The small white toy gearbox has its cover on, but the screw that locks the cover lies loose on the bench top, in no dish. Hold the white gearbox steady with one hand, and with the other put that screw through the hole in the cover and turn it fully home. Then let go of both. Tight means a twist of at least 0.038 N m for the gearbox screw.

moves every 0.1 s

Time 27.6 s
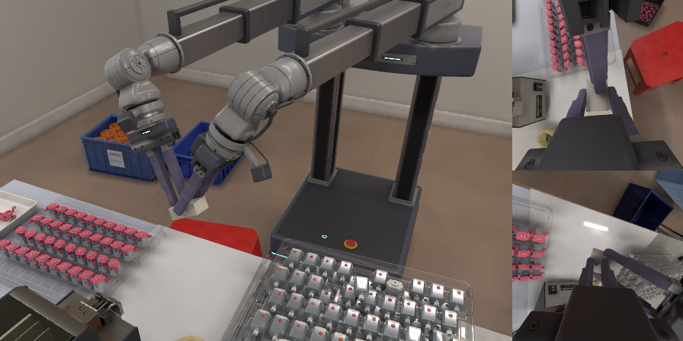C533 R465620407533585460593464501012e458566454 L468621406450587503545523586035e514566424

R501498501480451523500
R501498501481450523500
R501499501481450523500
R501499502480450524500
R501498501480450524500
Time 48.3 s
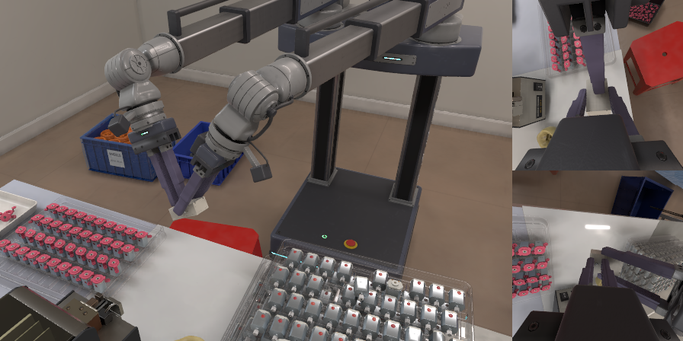C533 R465620407533585460585454473012e458566454 L468621406451587503545523586035e514566423

hold
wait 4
R501499501492481510500
R501499501484461519500
R502498501481451523500
R501498501481449523500
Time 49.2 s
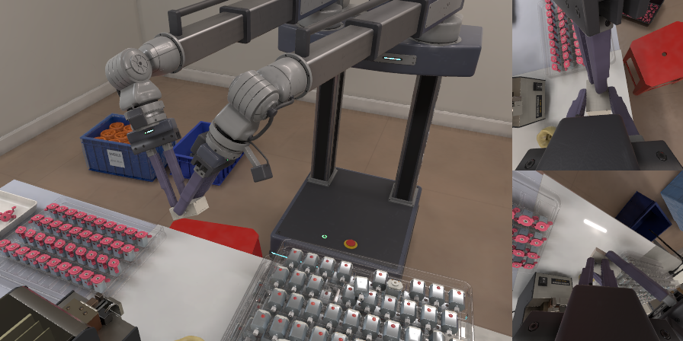C533 R465620407533586460594473520012e458566454 L468621406451587503545523586035e514566424

R501498501481449523500
R501499502481450524500
R501499501481450524500
R501498501481449524500
R501498501481449523500
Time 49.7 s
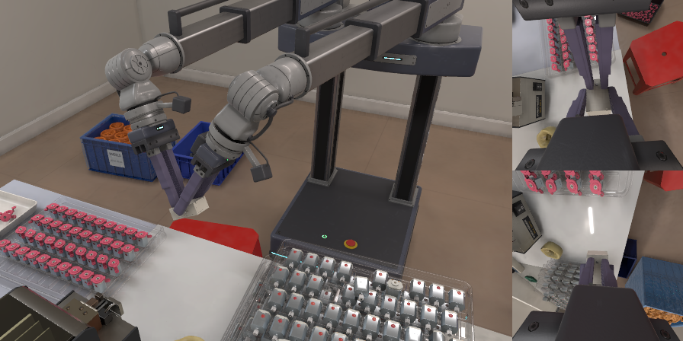C533 R465620407533586460542525587011e458566454 L468621406451587503546523586035e514566424

R502498502481450523500
R501498501481450523500
R501499501481450523500
R500499500481450523500
R501498500480450523500
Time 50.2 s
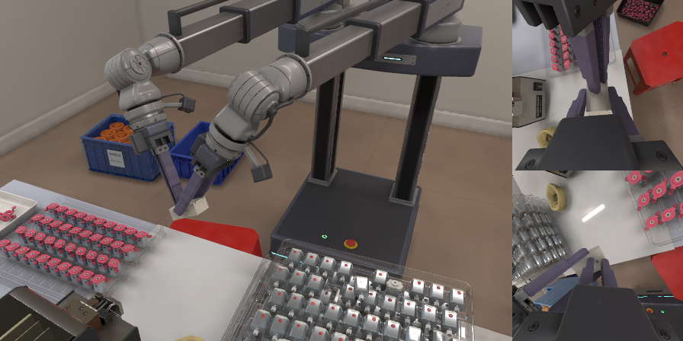C533 R465620408533586461448552568012e458566454 L468621405451587503545523586035e514566423

R501498500480450523500
R501498501480449524500
R501499501480449524500
R501499501481450524500
R501499501481450523500
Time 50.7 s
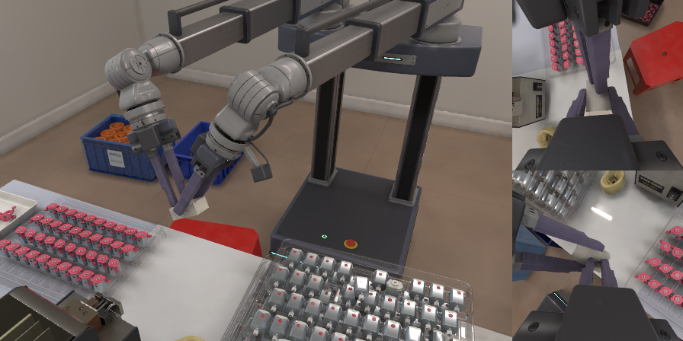C533 R465620407533586460406528481012e458566454 L468621406451587503546523586035e514566424

R501499501481450523500
R501499502481450523500
R501499502480450524500
R501499501480449524500
R501499501481449524500
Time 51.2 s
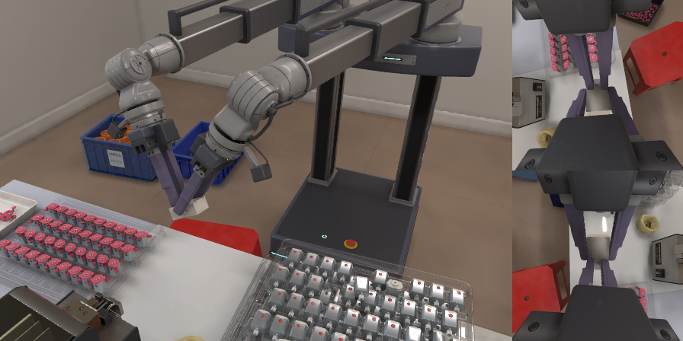C533 R465620407533585460456476413011e458566454 L468621406451587503546522586035e514566424

R501499501481449524500
R502498501481450523488
R502498501481450523500
R501498501482453522500
R501498501488469514500
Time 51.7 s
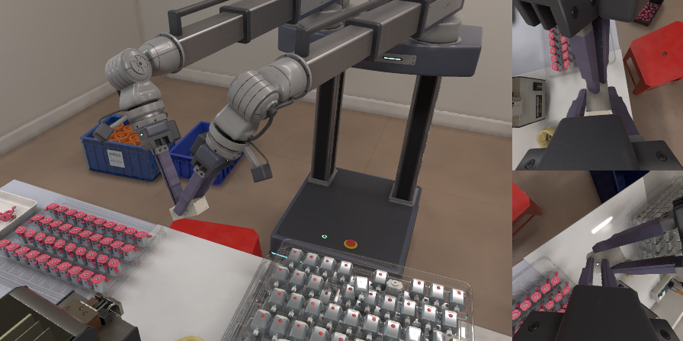C533 R465620407533586460549449430012e458566454 L468621406451587503545523586035e514566424

R501498501495487506500
hold
hold
hold
hold
R501498501508520491500
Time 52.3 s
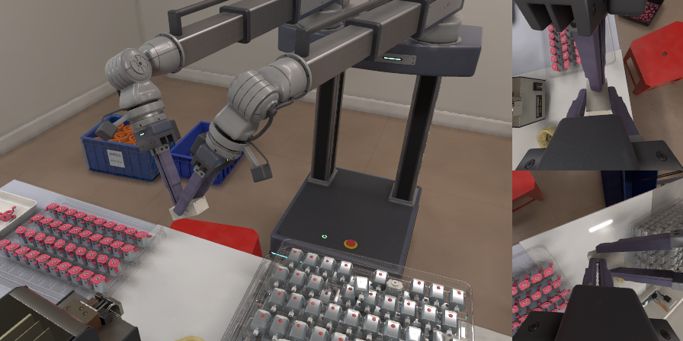C533 R465620408533586460559448438004e458566454 L468621406451587503545523586035e514566424

R501498501515540482500
R501498500519549477500
R501499501519549477500
R501499501520550477500
R501499501520550477500
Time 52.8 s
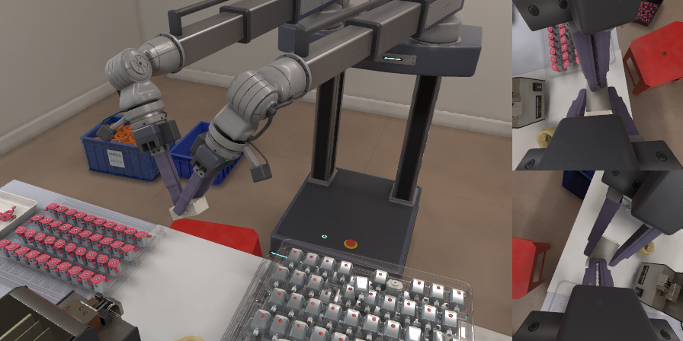C533 R465620407533585460476466409004e458566454 L468621406451587504546522586035e514566424

R501499501520550476500
R501499502520550477500
R501499502520550477500
R501499502520551477500
R501499502520550477500
